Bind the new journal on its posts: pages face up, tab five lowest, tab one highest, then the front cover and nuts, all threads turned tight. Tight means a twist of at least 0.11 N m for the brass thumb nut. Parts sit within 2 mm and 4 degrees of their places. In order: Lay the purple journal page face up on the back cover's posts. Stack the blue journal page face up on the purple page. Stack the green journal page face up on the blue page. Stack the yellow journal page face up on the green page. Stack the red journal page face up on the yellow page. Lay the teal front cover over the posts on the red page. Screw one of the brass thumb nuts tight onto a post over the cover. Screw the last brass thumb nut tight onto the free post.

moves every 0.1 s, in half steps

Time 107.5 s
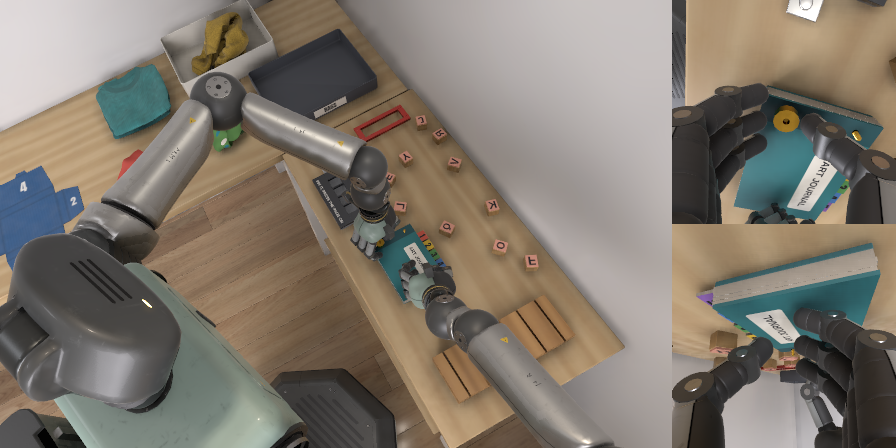C562 R509759347485574566402500479016t500482645i523516646m500516646r477516647e558672242 L489761369500600500578500563026t500523645i523479646m500479647r477480647e427658393

L498500501501386502500e500522500
L497500500501384502500e502512499
L500498500502386499500e502492499
L500498500502388499500
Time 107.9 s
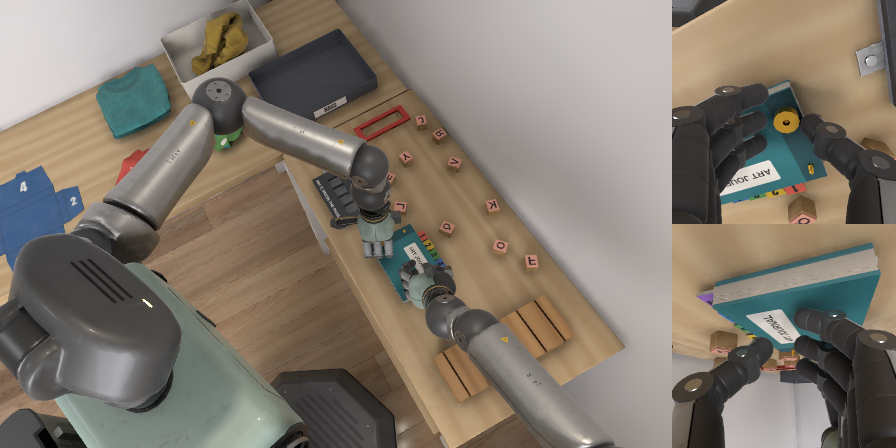C562 R509759347485574566402500479016t500482645i523516646m500516646r477516647e558672242 L489761369500600500491500600026t500523645i523479646m500479647r477480647e426660393

Ri500508504 L499500498500386500500e502500499
L497500500500384500500e504500499
L500498500500386500500e502498499
L500498500500388500500e502500499
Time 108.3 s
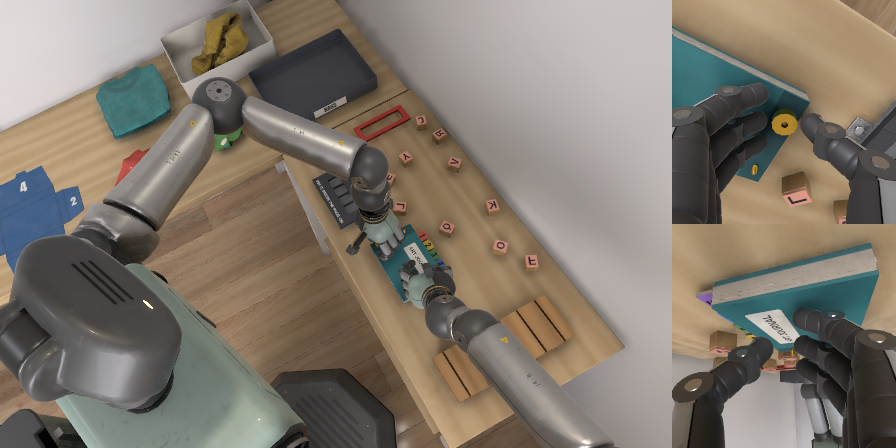C562 R509759347485574566402500479016t500482645i523516647m500516646r477516647e558672242 L489761369500600500418500557026t500523645i523479646m500479647r477480647e426661393

L498500501502388499500e500506500
L497502500500386500500t500498500i500501500m500502500r500502500e504502499
L500500500500386500500t500495500i500504500m500505500r500505500
L500502500502388499500t500495500e496518501
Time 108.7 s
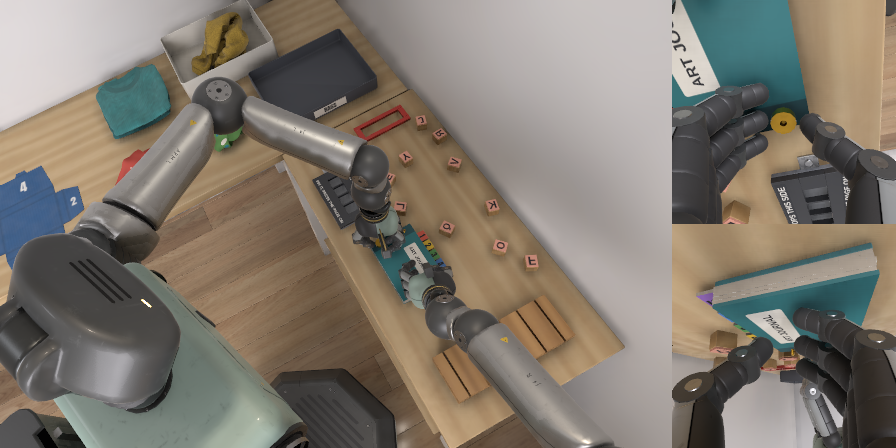C562 R509759347485574566402500479016t500482645i523516647m500516646r477516647e558672242 L489761369500600500403500475023t500521645i523480646m500481647r477481647e426662393

L497504500500398500500t500495500i500504500m500505500r500505500
Ri500509503 L497500500500416500500t500499500i500499500m500501500r500501500
L497500500500450500500t500496498i500501499m500502499r500501499
Lt500492497i500503499m500505498r500503499
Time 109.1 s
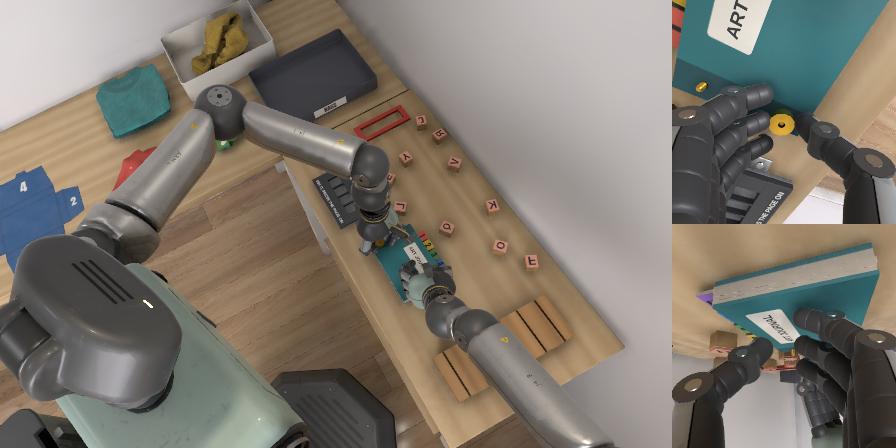C562 R509759347485574566402500479016t500482645i523516647m500516646r477516647e558672242 L489761369500600500433500426018t500518645i523483646m500482647r477485647e425666394

Lt500488495i500505498m500507497r500505498
Lt500488495i500505498m500508497r500505498
L498500501i500504499m500509497
Li500503500m500511497r500503499
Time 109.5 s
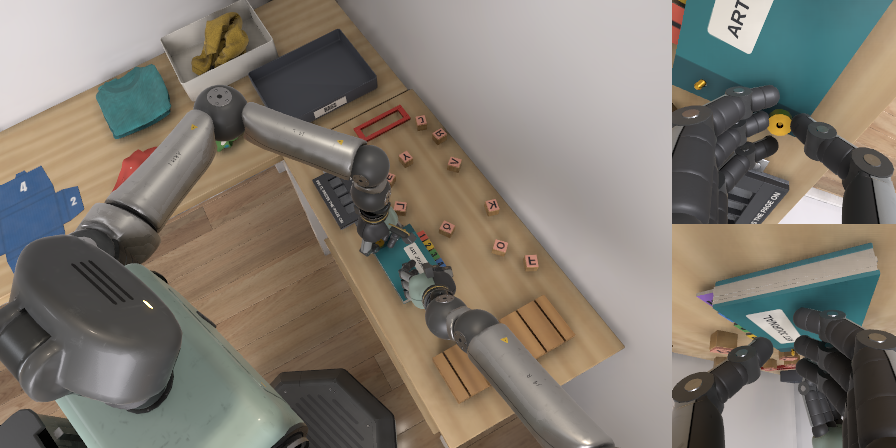C562 R509759347485574566402500479016t500482645i523516647m500516646r477516647e558672242 L489761369500600500436500424015t500514644i523488644m500481647r477490644e425666394

L500500503500508500500t500490496
L500500503500524500500
L498498501500546500500t500491497e506484498
L498498501500570500500m500510497r500500501
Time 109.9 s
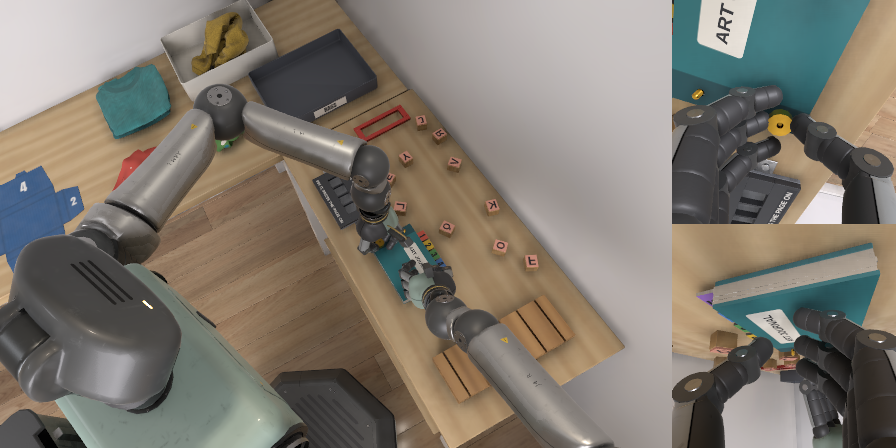C562 R509759347485574566402500479016t500482645i523516647m500516646r477516647e558672242 L489761369500600500423500437015t500514644i523490645m500482647r477492644e425664393

L501500502500588500500t500494498i500499500m500509497r500498501
L500500500499602498500t500496499i500498501m500508498
L500498500499614498500e509474498
L501498502500614500500t500494498
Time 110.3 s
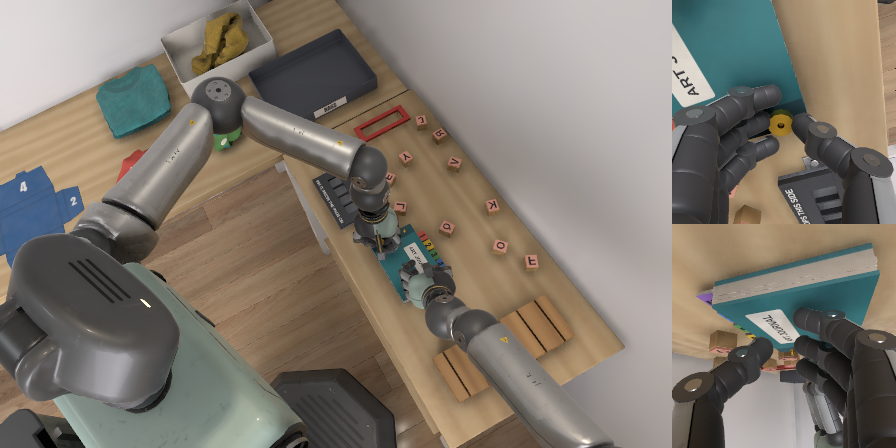C562 R509759347485574566402500479016t500482645i523516646m500516646r477516647e558672242 L488761369500600500400500507015t500515645i523488645m500482647r477490645e426660393

L502498499500614500500t500494498m500507498
L502500499500614500500e512470496
L502500499497614500500t500495498i500499500m500505498r500499501
L502498499498614501500
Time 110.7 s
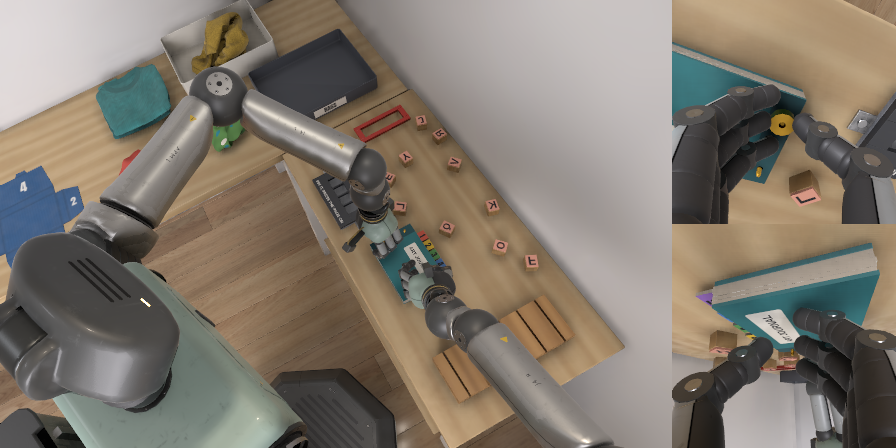C562 R509759347485574566402500479016t500482645i523516646m500516646r477516647e558671242 L488761369500600500432500573015t500516645i523488645m500483647r477490645e429653392

L502500499500614500500t500496498e517470489
L502498496499616498500t500495498i500499500m500504499r500499500
L502498496499616498500
L500500497500616500500t500493498m500505499
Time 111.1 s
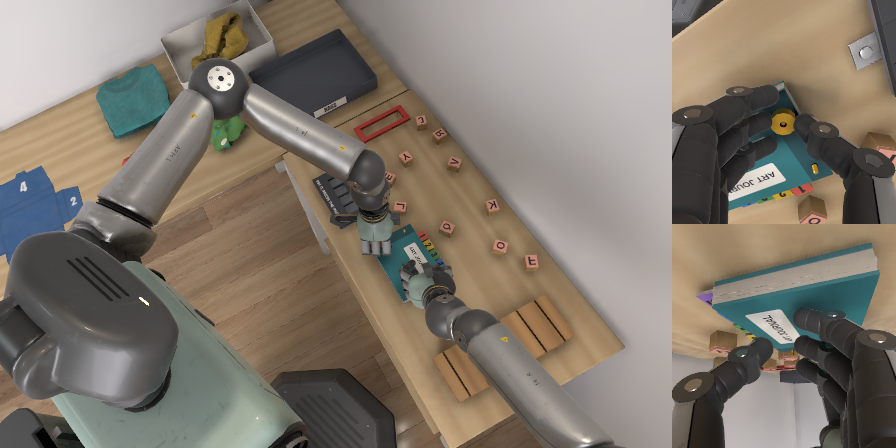C562 R509759347485574566402500478016t500482645i523516646m500516646r477516647e558671242 L489761369500600500523500597016t500517645i523487645m500483647r477488646e431647390

L500498497500614500500t500492497i500501500r500501500e521470481
L500498497498616501500t500492497m500506498
L499498496498616501500t500492497e508488491
L499498496498616501500e500502500
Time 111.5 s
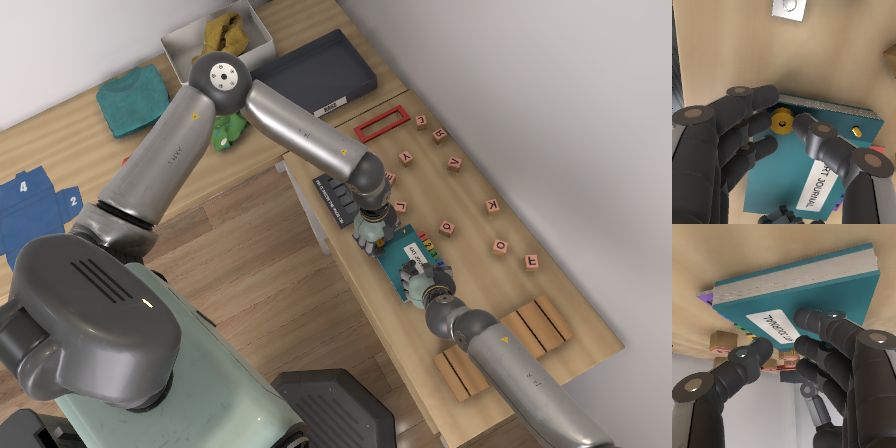C562 R509759347485574566402500479016t500482645i523516646m500516646r477516647e558672242 L489761369500600500589500545015t500516644i523487645m500483647r477489646e434642387

L498500497500614500500t500493498e500508503
L498500497500614500500t500494498e500508503
L498500497498612501500e500502500
L498500497498614501500t500495498m500506498e503498498
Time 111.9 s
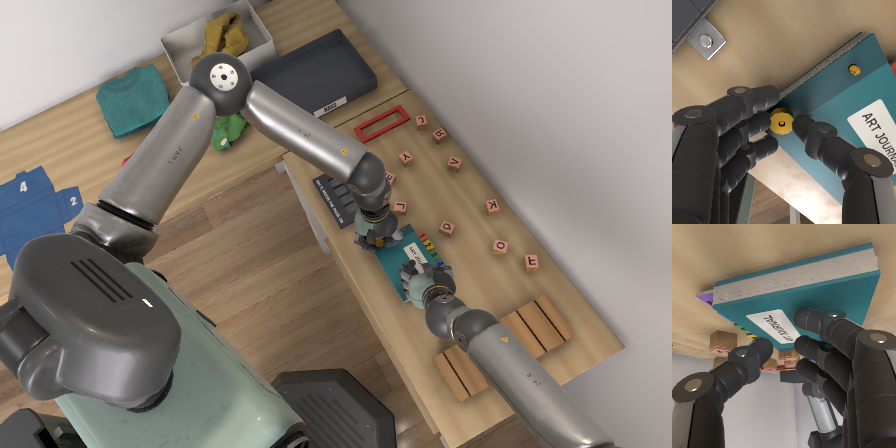C562 R509759347485574566402500479016t500482645i523516646m500516646r477516647e558672242 L489761369500600500592500461015t500516645i523488645m500483647r477489646e434642388

L496498498500614500500t500496499i500499500r500499500e498500501
L497498500500616500500e502500499
L497500500498612501500e502500499
L497498500500614500500
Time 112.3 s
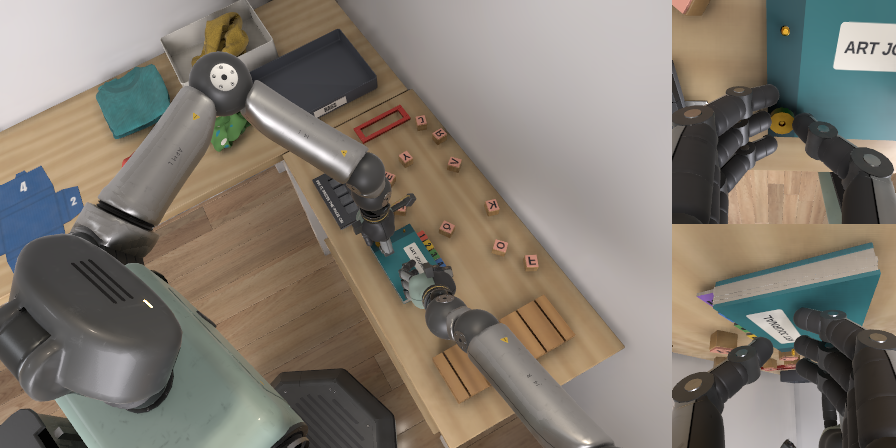C562 R509759347485574566402500479016t500482645i523516647m500516646r477516647e558672242 L489761369500600500541500409016t500516645i523487645m500483647r477489646e434642387

L497498500500610500500t500498499m500503499
L498498501500594500500t500500499m500501500
L498498501500570500500t500501500m500499500
L498498501500532500500t500501500i500499500m500499500r500499500
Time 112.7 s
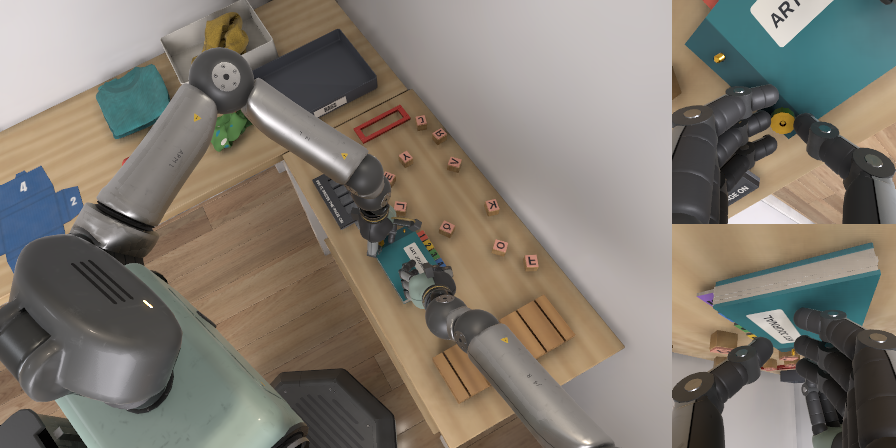C562 R509759347485574566402500479016t500482645i523516647m500516646r477516647e558672242 L489761369500600500462500407017t500517645i523487645m500482647r477488646e436637385

L498500501t500501500i500498500m500498500r500498500
Ri500508504 Lt500501500
Lt500505500i500495500m500495500r500495500
Lt500506500i500495501m500497500r500493501
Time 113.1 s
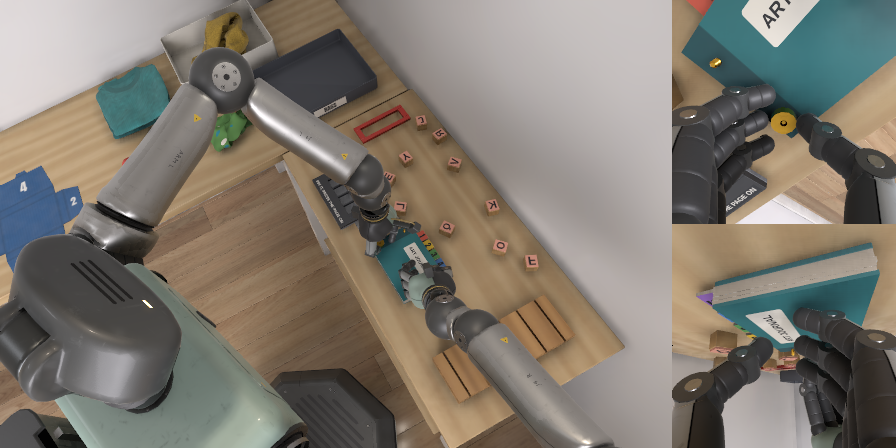C562 R509759347485574566402500479016t500482645i523516647m500516646r477516647e558672242 L489761369500600500459500409023t500520645i523483645m500479647r477485646e437637384

Lt500505500i500495501m500499500
L500500500500498500500t500502500r500496501
L500498500500484500500m500501499
L499496498500466500500r500498500
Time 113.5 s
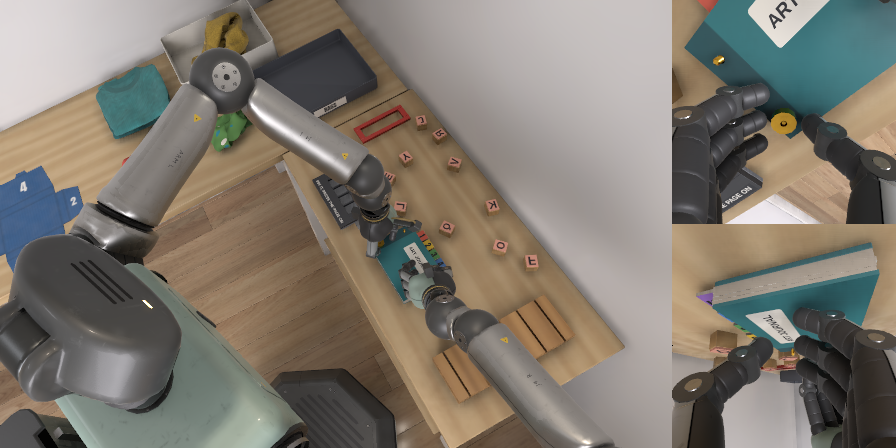C562 R509759347485574566402500479016t500482645i523516647m500516646r477516647e558672242 L489761369500600500467500405027t500523645i523480646m500479647r477480647e437637384

Ri500508503 L500498500500442500500
L500500500500424500500r500499500
L500500503500406500500i500499500
L500500503500396500500
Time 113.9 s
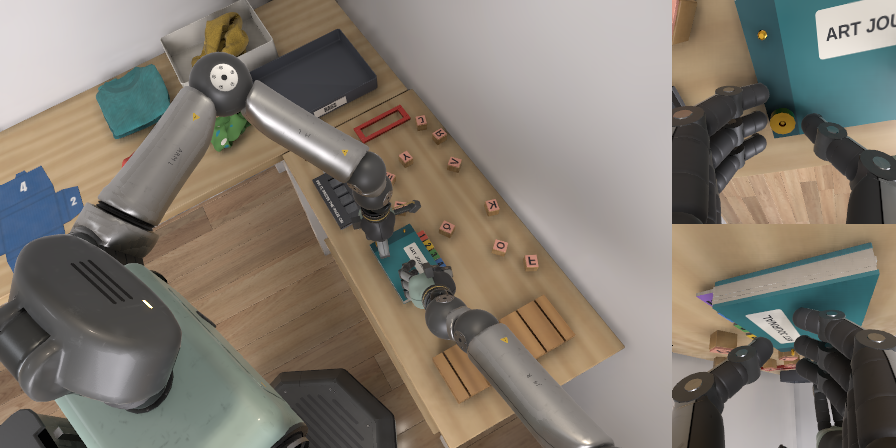C562 R509759347485574566402500479016t500482645i523516647m500516646r477516647e558672242 L489761369500600500518500402026t500523645i523480646m500479646r477479647e434642387

Ri500509503 L500500503502390499500
L497500502502388499500
L497500502500388500500
L497500502500388500500
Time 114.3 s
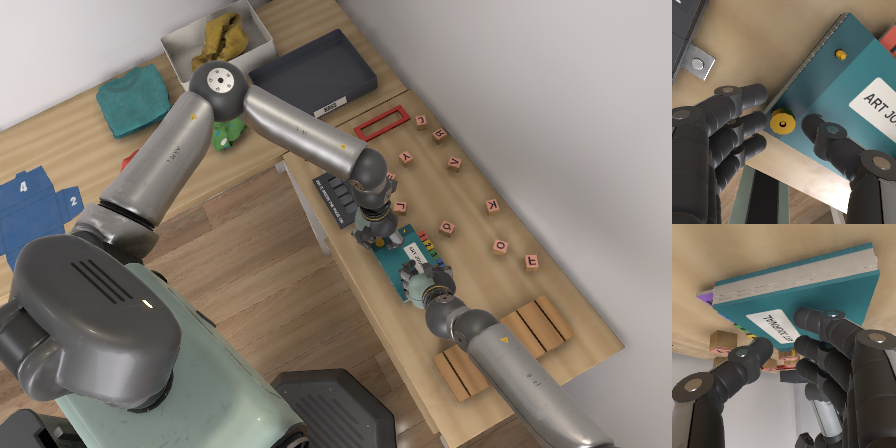C562 R509759347485574566402500479016t500482645i523516647m500516646r477516647e558672242 L489761370500600500591500458026t500523645i523479646m500479646r477479647e430649391

L495500504500390500500
L494500502500390500500e487522510
L493500501500390500500
L492500499500388500500
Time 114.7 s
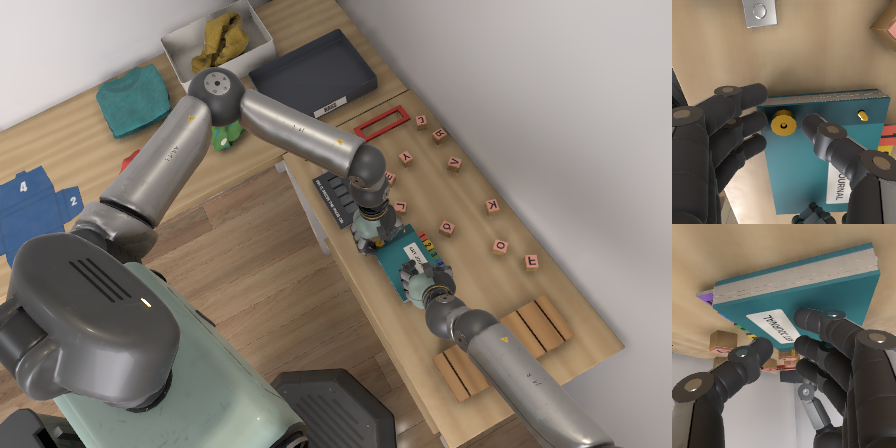C562 R509759347485574566402500479016t500482645i523516647m500516646r477516647e558671242 L488761370500600499592500540026t500523645i523479646m500479646r477479647e427655393

Ri500508503 L490502497501388502500
L492500496501388502500
L495498494502388499500e497522502
L495500494502388499500e500504500
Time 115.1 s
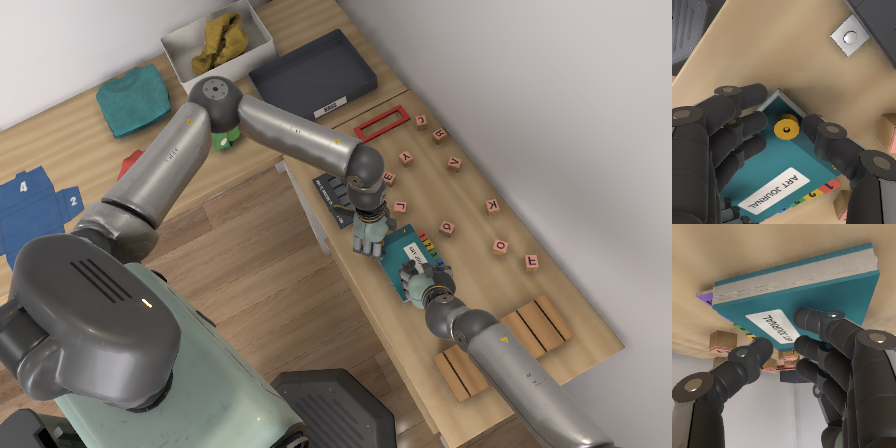C562 R509759347485574566402500479016t500482645i523516646m500516646r477516647e558672242 L487761369500600500541500591026t500523645i523479646m500479646r477479647e424661394

L496498495500390500500e504500499
L499500493500388500500e506504498
L500500490500390500500e508500497
L502498493500388500500e503504498
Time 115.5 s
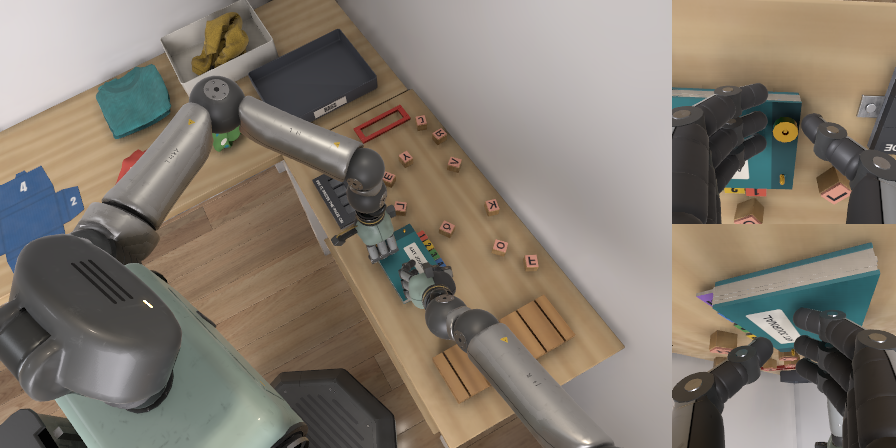C562 R509759347485574566402500479016t500482645i523516647m500516646r477516647e558672242 L487761368500600500449500586026t500523645i523479646m500479646r477479647e425661394

L503500495500390500500e509498495
Ri500508503 L503502495500390500500t500498500i500501500m500501500r500502500
L508498497502390499500t500495500i500505500m500504500r500505500e508504497
L505502496500390500500t500495500e512500496
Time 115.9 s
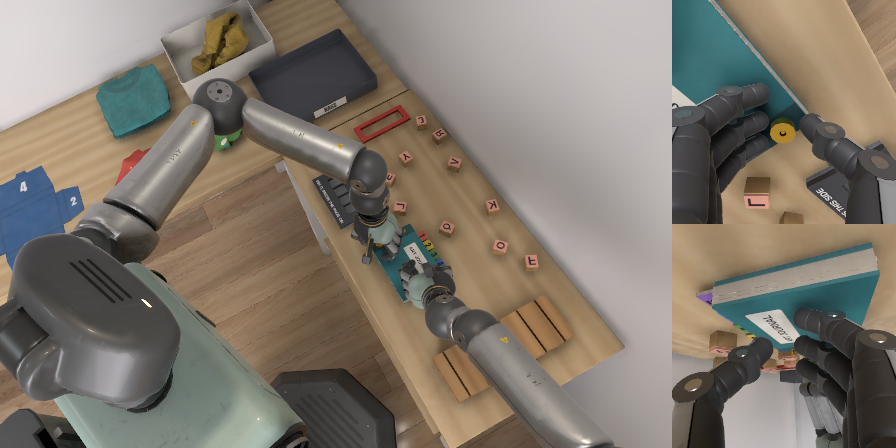C562 R509759347485574566402500479016t500482645i523516646m500516646r477516647e558672242 L488761367500600500404500529024t500522645i523480646m500480646r477481647e426661393

L506500498500402500500t500495500i500505500m500504500r500505500
L506502501500416500500t500495500i500505500m500504500r500505500
L501502502500450500500t500495500i500505500m500504500r500505500
Lt500495500i500505500m500504500r500505500
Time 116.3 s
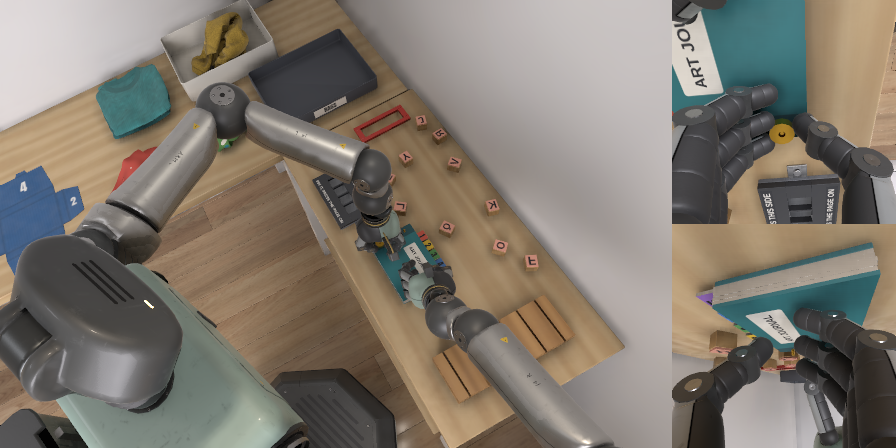C562 R509759347485574566402500479016t500482645i523516646m500516646r477516647e558672242 L489761367500600500405500470013t500516645i523487647m500485646r477487647e427664393

Lt500495500i500505500m500504500r500505500
L499500498500500500500t500500499i500505500m500499500r500501500
Li500505500m500499500
Lt500501499i500505500
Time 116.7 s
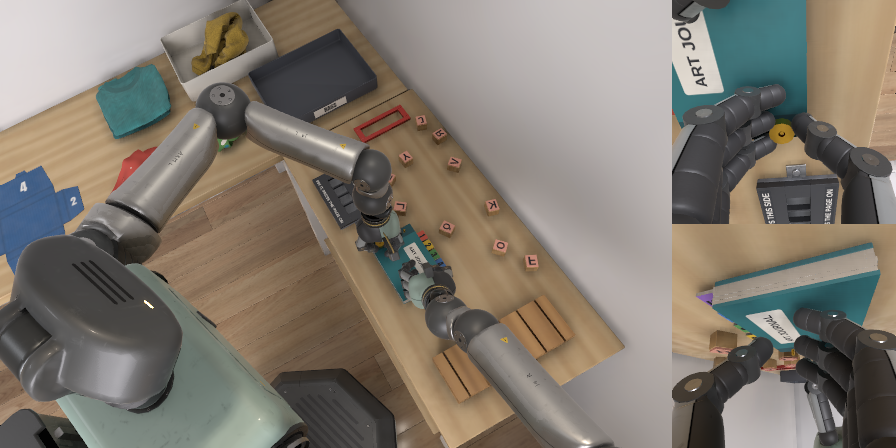C562 R509759347485574566402500479016t500482645i523516646m500516646r477516647e558672242 L489761367500600500405500470013t500515645i523492647m500485647r477488647e427664393

Lt500496499i500501499m500503499r500503499
Lt500488496i500504498m500507498r500507498
Lt500481492i500507496m500510496r500511496
L497502500r500511496
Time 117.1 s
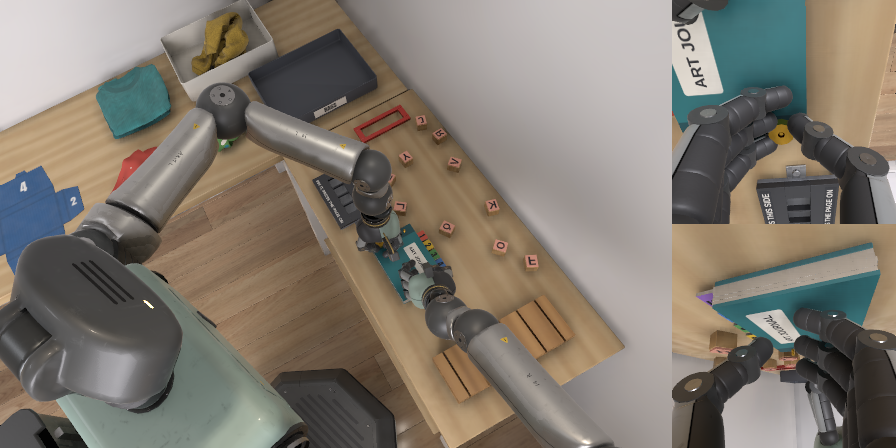C562 R509759347485574566402500479016t500482645i523516646m500516646r477516647e558672242 L489761367500600500405500470007t500511644i523498644m500487646r477489647e427664393

Ri500508504 Lt500487494i500503498m500508497r500510496
Lr500511496
Lt500486493i500501500m500509497r500512495
Lt500484492i500502500m500510496r500513495
L498500501500508500500t500483491i500502499m500511496r500514494
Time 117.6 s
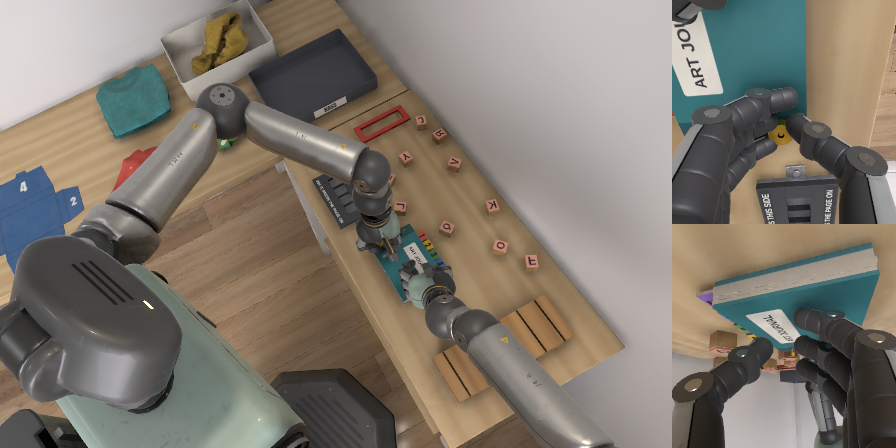C562 R509759347485574566402500479016t500482645i523516647m500516646r477516647e558672242 L489762367500600500405500470006t500511644i523500643m500487646r477489647e427664393

L497500500500520500500t500483492i500502499e502490499
L496502501500538500500t500484492
L494502502500556500500t500487494i500499501m500509497r500513495
L494500502499572498500t500490495i500498501m500508497r500512495
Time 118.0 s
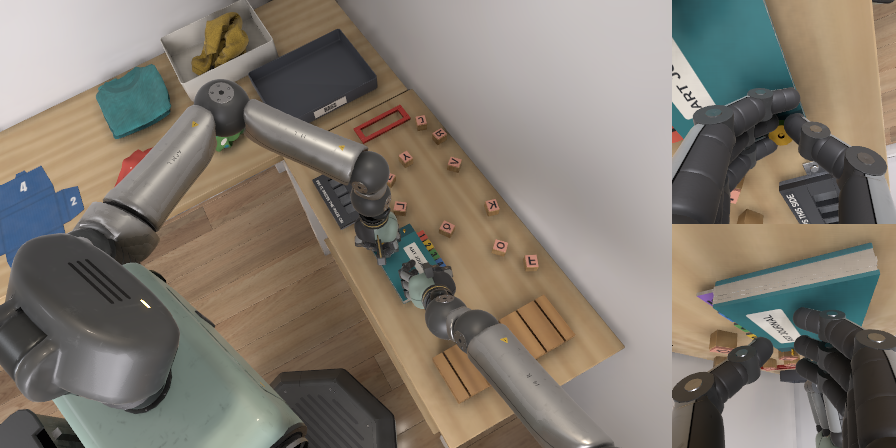C562 R509759347485574566402500479016t500482645i523516647m500516646r477516647e558672242 L489762366500600501400500497004t500509643i523502642m500488646r477489647e427662393

Ri500508503 L494500502497584500500t500488495i500499501m500509497r500513495
L494500502498590501500t500485493i500501500m500510496r500514494e506478498
L495500504500594500500t500484492
Ri500508503 L495500504500596500500i500501499
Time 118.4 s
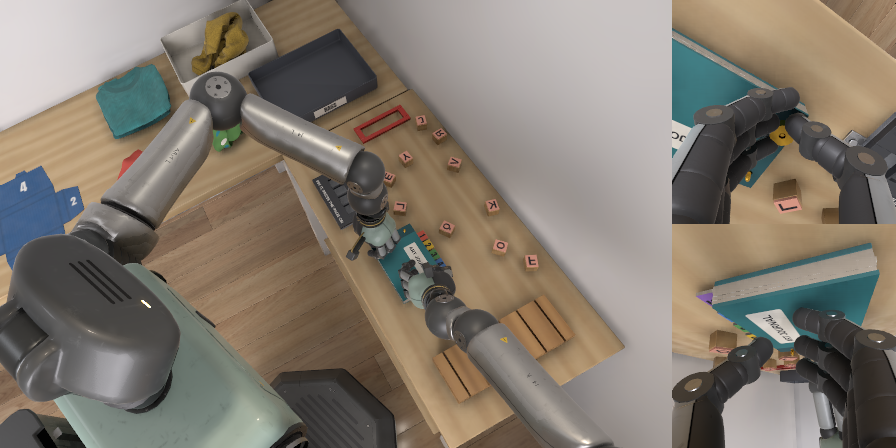C562 R509759347485574566402500479016t500482645i523516647m500516646r477516647e558672242 L487762367500600500426500567004t500510644i523502643m500489646r477489646e427657393

L497500505500594500500e506472498
L498500504499592498500
L501500504497594500500
L502500503498594501500
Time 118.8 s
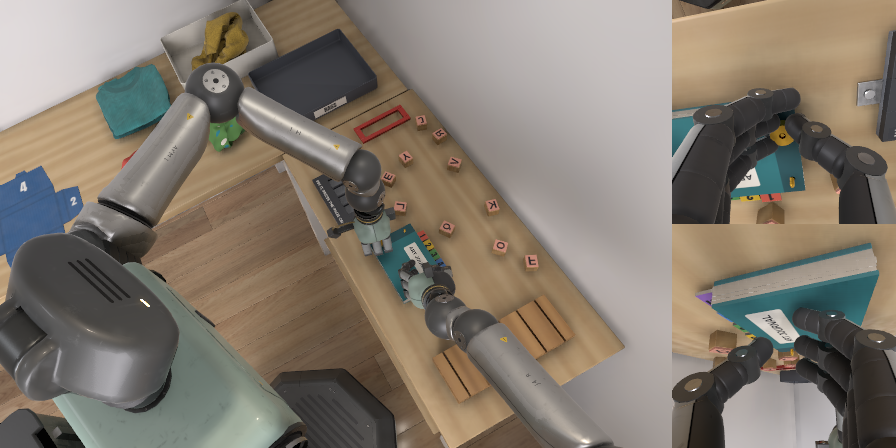C562 R509759347485574566402500479016t500482645i523516647m500516646r477516647e558672242 L486762369500600500478500597003t500510644i523502642m500489646r477490646e427652393

L504500502500594500500e515476490
Ri500509503 L504500502499594498500
L506500501499594498500
L506500498500596500500e520478484
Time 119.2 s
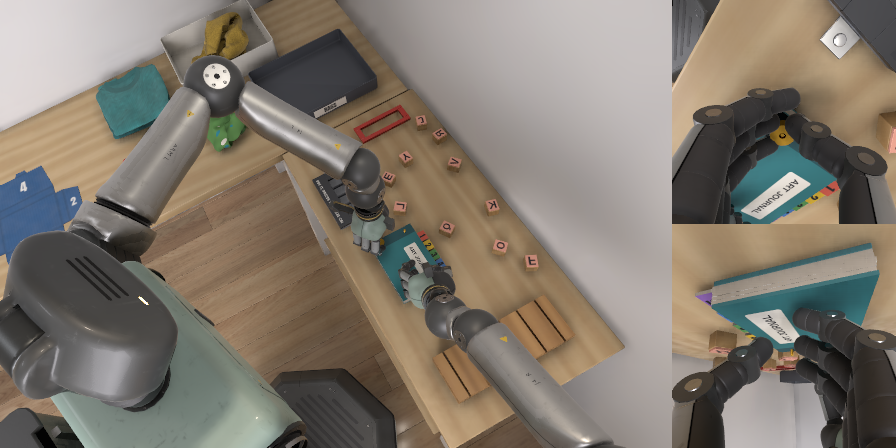C562 R509759347485574566402500478016t500482645i523516646m500516646r477516647e558671243 L486762371500600500546500589003t500510644i523502642m500489646r477490646e429647391

Ri500509503 L508500497498596501500
L506498495498594501500e508494494
L508500494497596500500e504508499
L508500494497596500500e506508498
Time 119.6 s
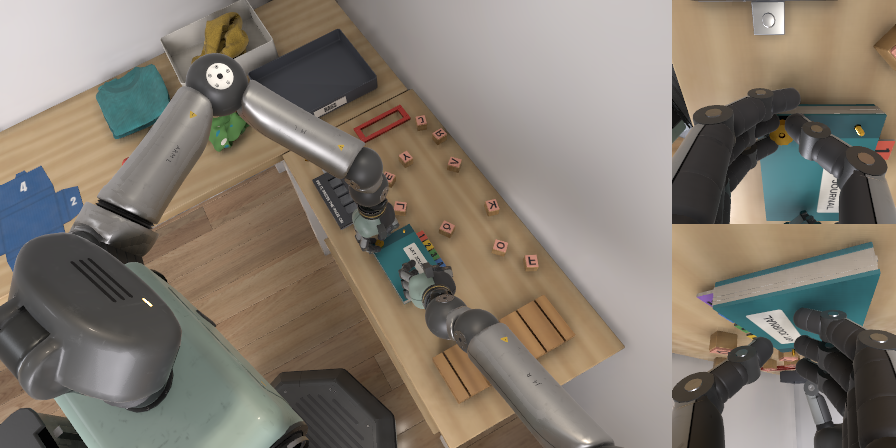C562 R509759347485574565402500479016t500482645i523516646m500516646r477516647e558672242 L488762372500600500593500537004t500510643i523502642m500489646r477489646e431645390

L508500494500596500500e512500493
L507500492500594500500e511504494
L505500491498594501500e511502494
L504500492498594501500e509508495
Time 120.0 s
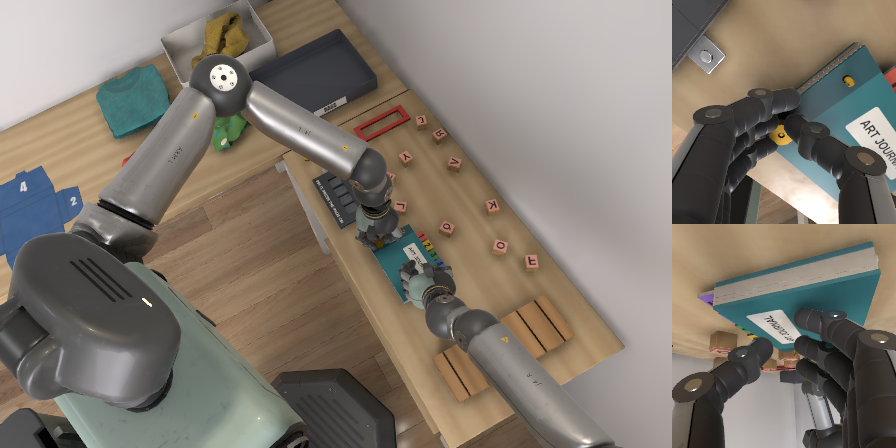C562 R509759347485574566402500479016t500482645i523517646m500516646r477516647e558672242 L490762371500600500591500459003t500509643i523502642m500488646r477489647e433644389

L503500490500594500500t500484492r500512495
Ri500508504 L501500492500594500500e505498496
L500500490498596501500
L498502491498596501500e504508499
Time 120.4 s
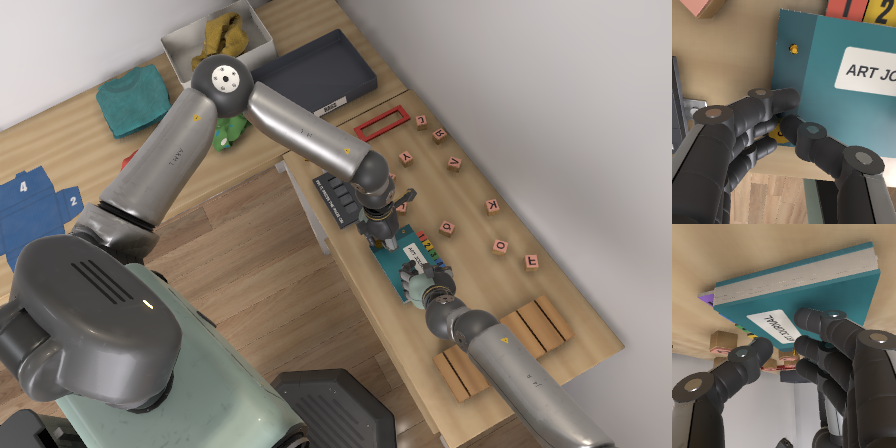C562 R509759347485574566402500479016t500482645i523517647m500516646r477516647e558672242 L491761370501600500542500409000t500506641i523502642m500489646r477488647e434643388

L497504492500596500500e503508500
Ri500507503 L494504492500588503500i500501500m500507498r500515494
L492504493500580503500m500507497
L492502496500556500500t500495497m500504498r500508497
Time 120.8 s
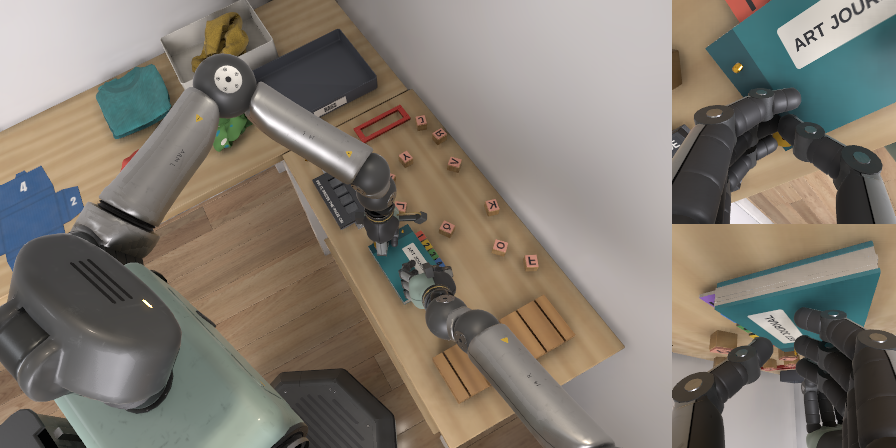C562 R509759347485574566402500479016t500482645i523517647m500516646r477516647e558672242 L492761368501600500482500402000t500504641i523503642m500491645r477489647e436642386

L492502499500528500500t500501500i500499500m500500499r500499500
Lm500499500
Ri500506503 L493502501t500502500i500498500r500498500
Lt500502501i500498500m500499500r500498500
Lt500503501i500498500r500498500
Lt500508502i500494501m500495500r500495500
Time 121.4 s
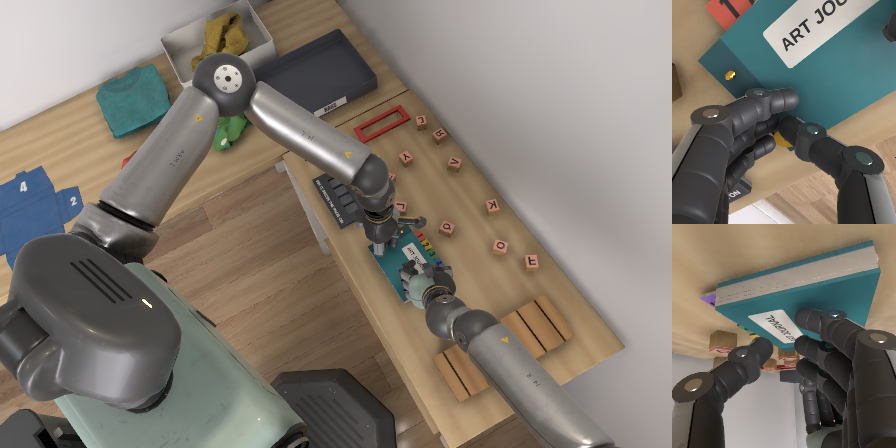C562 R509759347485574566402499479016t500482645i523517647m500516646r477516647e558672242 L491761368501600500475500403000t500505641i523501642m500489645r477487647e436641386

Lt500517503i500484503m500491501r500492500
Ri500505503 Lt500522504i500482504m500491501
Lt500522504i500485503
Lt500518503i500491502
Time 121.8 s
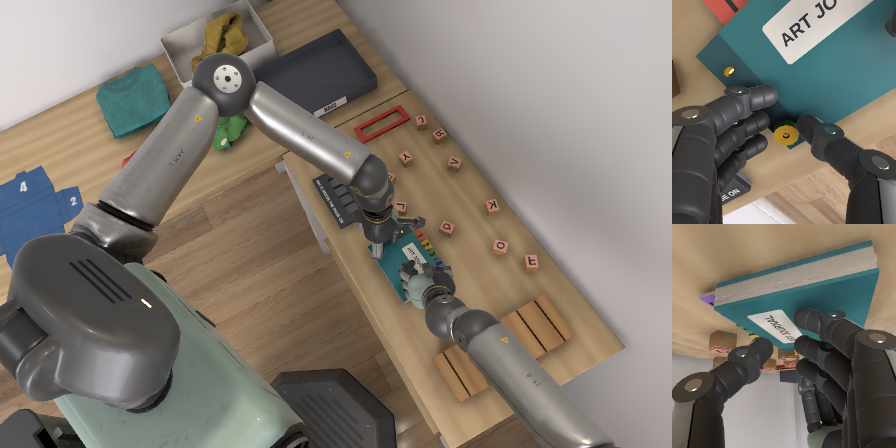C562 R509759347485574566402500478016t500482645i523516647m500516646r477516647e558672242 L491762368500600500475500403021t500519643i523486645m500481646r477480647e436641386

Lt500503501
Lt500496500
L500498500
Lt500495499i500499500
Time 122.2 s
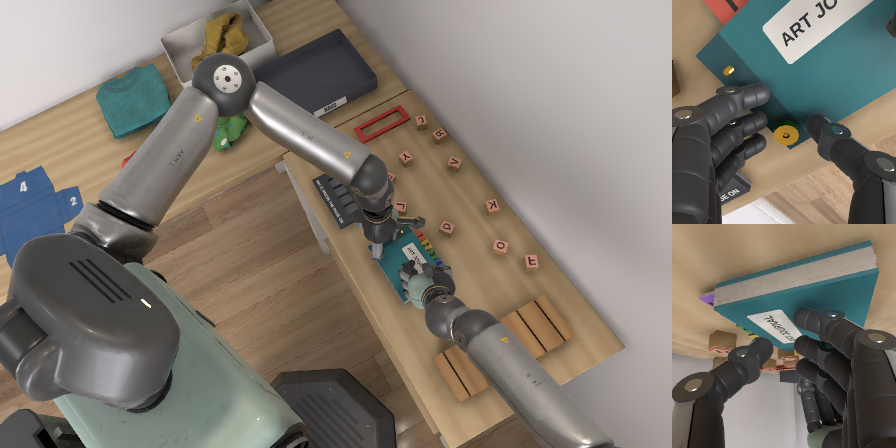C562 R509759347485574566402499478016t500482645i523516647m500516646r477516647e558672242 L491762368500600500475500403029t500526645i523480646m500479646r477479647e436641386

Lt500497500
Ri500506502
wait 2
L497498500t500502500i500497500m500497500r500498499
L497496500
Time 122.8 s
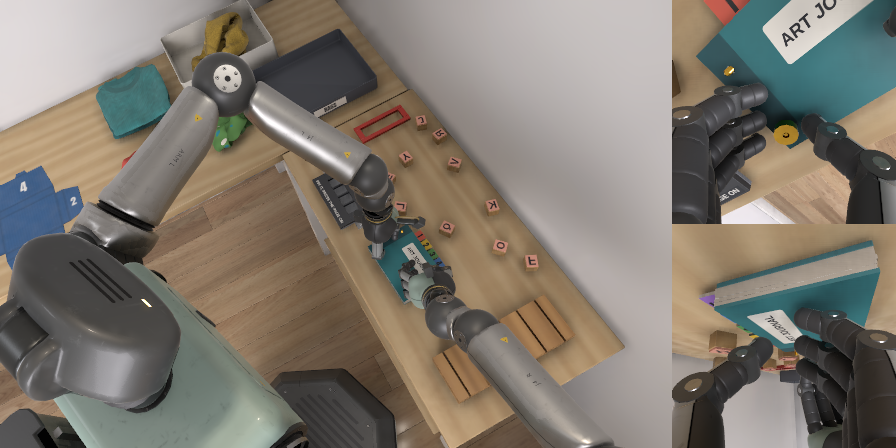C562 R509759347485574566402500479016t500482645i523517646m500516646r477516647e558672242 L491761368500600500475500403028t500523645i523478646m500478646r477478647e436641386

L498494501m500498500r500498500
Ri500505503 L500492500
L499482498
L497474500
